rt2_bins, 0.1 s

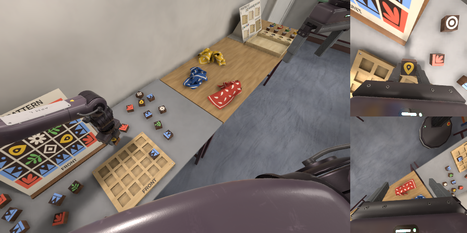R 395 -500 1283, 0 0 -100, 0 100 0, 110. L 522 180 871, 9 11 -99, 80 -60 1, 39. Base. Camera 126 -22 1516, 56 -17 -81, -28 -96 0

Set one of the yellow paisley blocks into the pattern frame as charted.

0 128 128 128 128 128 128 0 114 127 129 128 128 157 188 128 128 128
